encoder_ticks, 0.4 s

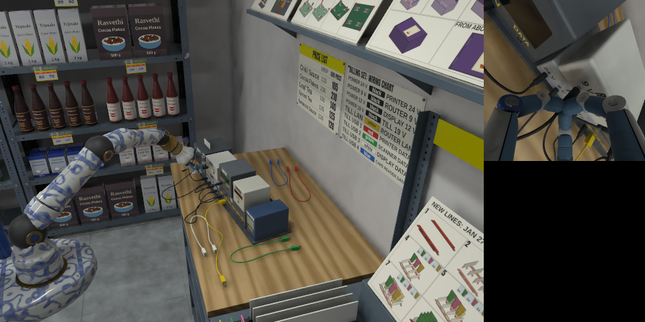R joints -19 51 20 61 -55 43 123, 746 282 956, 66 -3 -75, 33 -89 32, 0, tips 0 -9 133, 5 3 130, -8 6 134. Torso joints 478. Base. Camera 261 -1183 1790, 38 80 -46, 90 -43 -2
1829,2631,2272,2743,1426,2539,3448,0,0,-9,133,5,3,130,-8,6,134,478,0,0,2048

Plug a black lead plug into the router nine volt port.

1831,2651,2277,2707,1432,2548,3426,2,0,5,122,-9,-5,118,10,-6,116,478,0,0,2048
